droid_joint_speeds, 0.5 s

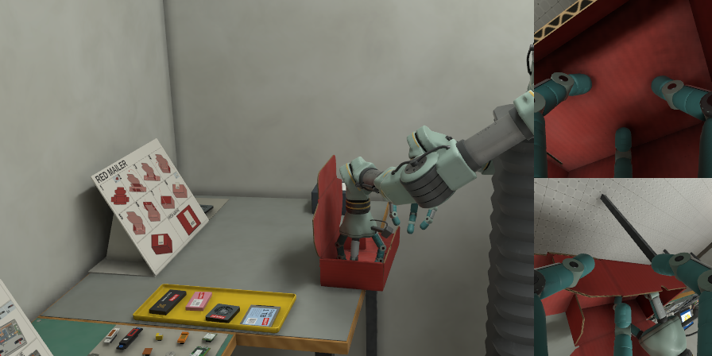R joints 5 27 -10 112 94 -106 -30, 387 -163 859, 12 59 -80, -1 80 60, 61, tips 0 -39 147, 33 20 147, -33 19 146. L joints 54 4 -77 63 83 -98 -7, 508 -5 800, 0 0 -100, 7 100 0, 65, tips 0 39 147, 36 -20 146, -37 -21 147. Torso joints 479. Base. Camera 335 1650 1520, 22 -93 -28, -97 -22 -5

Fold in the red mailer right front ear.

[0.52, -0.05, -0.23, -0.61, 0.26, -0.19, 0.16, 0.57, 0.000, 0.000, 0.000, 0.000, 0.000, 0.000, 0.000, 0.000, 0.000, 0.00, 0.00, 0.00, 0.00, 0.00, 0.01, 0.00, 0.50, 0.000, -0.004, 0.001, -0.006, 0.001, 0.001, 0.007, 0.003, 0.002, 0.002, 0.000, 0.000, 0.000]
